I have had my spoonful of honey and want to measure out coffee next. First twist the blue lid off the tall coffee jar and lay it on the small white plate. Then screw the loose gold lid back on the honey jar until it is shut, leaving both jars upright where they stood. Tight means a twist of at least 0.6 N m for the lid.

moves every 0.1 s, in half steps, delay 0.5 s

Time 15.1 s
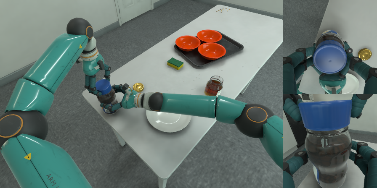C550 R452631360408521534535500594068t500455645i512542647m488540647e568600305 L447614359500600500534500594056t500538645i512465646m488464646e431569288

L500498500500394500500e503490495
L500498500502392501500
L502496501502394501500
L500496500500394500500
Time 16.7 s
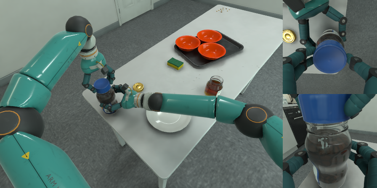C550 R451631360408521534535500594068t500455645i512542647m488540647e568600305 L447612359500600500428500431056t500538645i512465646m488464646e432564287

Rt500497500i500504500m500504500
Rt500489500i500512500m500515500
R504500498t500484500i500517500m500520500
R521498491t500487500m500516500
R542492483t500494500e573568521
R559484481
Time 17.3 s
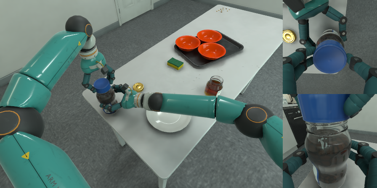C550 R451631360408521534535500594074t500452645i512544647m488542647e568600305 L447612359500600500428500431056t500538645i512465646m488464646e432564287

R566482478501500503500 L500496500
R567486476 L500480500
R567490476 L502458497
R567494476 L511446481500506500500
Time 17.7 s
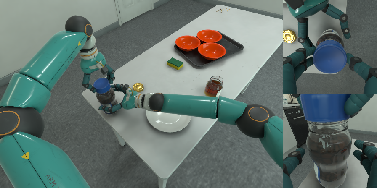C550 R453631359408521534535500594104t500438645i512559647m488559647e572604307 L447612359500600500428500431056t500538645i512465646m488464646e432563287

R567496476 L524446463500512500500
R567496476e571510497 L541468445499514502500
R567496476e570504494 L557496433499516502500
R567496476 L570514439500516500500
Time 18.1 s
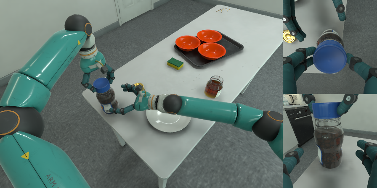C550 R467628354409521535535500594107t500437645i512562647m488561647e591617309 L447610359500600500428500431056t500538645i512465646m488464646e433563287

R567494476 L581522452498516499500
R568496479 L587530465498516499500
R568498481 L589534473498514499500e517492514
R569494484 L591536478498514499500e527490522
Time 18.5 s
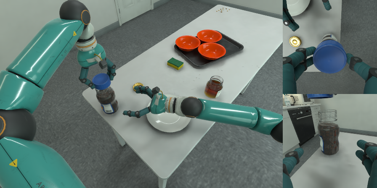C550 R482627349408521535535500594107t500437645i512562647m488561647e607622308 L453600351500600501423500437056t500538645i512465646m488464646e431560283

R570494487 L592538484498516499500e534492529
R569496491 L590542492500516500500
R570494494e569462475 L589544498501516498500
R570492494e566452473 L586548508499516497500
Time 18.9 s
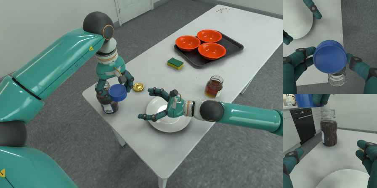C550 R497626344408521535535500594107t500437645i512562647m488561647e622624305 L470605341499600500415500447056t500538645i512465646m488464646e429559280

R570492499 L581552516498516499500
R570496503 L573556530500516500500
R569494505 L563556539501514498500
R566494506 L549550535501512498500
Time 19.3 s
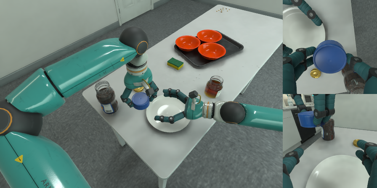C550 R512625341408521534535500594107t500437645i512562647m488561647e637621301 L490613337499600500410499457056t500538645i512465646m488464646e437558287

R561494510 L538544526501510498500
R554494510e517394478 L523540516501508498500
R545494510e509422480 L508536507500506500500
R526498503 L502522501
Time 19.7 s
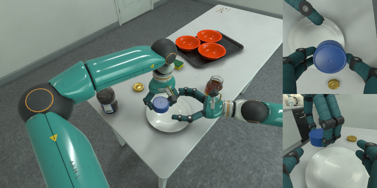C550 R528623340408521534535500594107t500437645i512562647m488561647e651610294 L508624341499600500405499468056t500538645i512465646m488464646e449559297

L500508500
R500502500 L500502500501500498500
hold
hold
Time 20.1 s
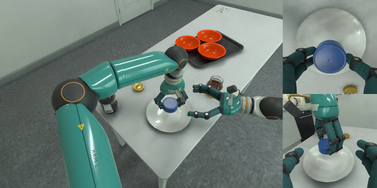C550 R542621342408520534535500594107t500437645i512562647m488561647e658590288 L517635347500600500403500475056t500538645i512465646m488464646e458565304

L496516500
L490532501
L492536502
L496534500
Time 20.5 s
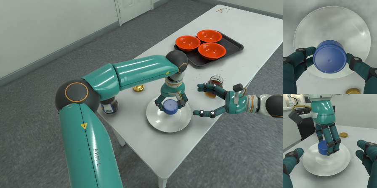C550 R545621342408520534535500594107t500437645i512562647m488561647e659585286 L517638347500600500403500477056t500538645i512465646m488464646e458566304

L498528499
L500520500
L500510500
hold
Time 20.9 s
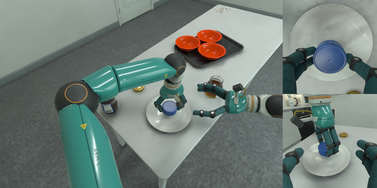C550 R545621342408520534535500594107t500437645i512562647m488561647e659585286 L516641347500600500403500477056t500538645i512465646m488464646e457568305

hold
L500502500
L500506500
L500510500
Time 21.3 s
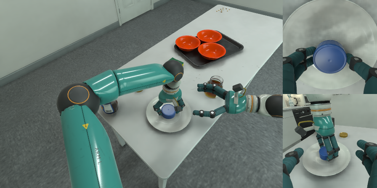C550 R545621342408521534535500594107t500437645i512562647m488561647e659585286 L515647347500600500403500477056t500538645i512465646m488464646e457570306

L500500500
hold
Lm500528492
hold
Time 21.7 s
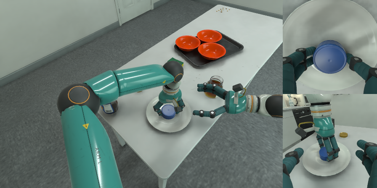C550 R545621342408520534535500594107t500437645i512562647m488561647e659585286 L515647347500600500403500477056t500538645i512465646m488464646e457570306

hold
hold
R513502498500504500500 Lt500475494i500519496m500520496
R526506494500506500500 Lt500493499i500506499m500506499
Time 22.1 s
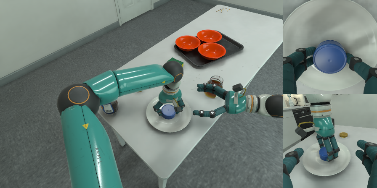C550 R545621342408520534535500594107t500437645i512562647m488561647e659585286 L515647347500600500403500477056t500538645i512465646m488464646e456570306

R542510492500510500500 Lt500501500i500499500m500499500
R550510489500514500500 Lt500502500i500498500m500498500
R555512488500514500500 Lt500503500i500497500m500497500
R557512489500514500500 Lt500504500i500495500m500496500
R558512492500514500500 L499484502t500513500i500484500m500486500
R563516495500516500500 L499460502500498500500t500517500i500481500m500482500
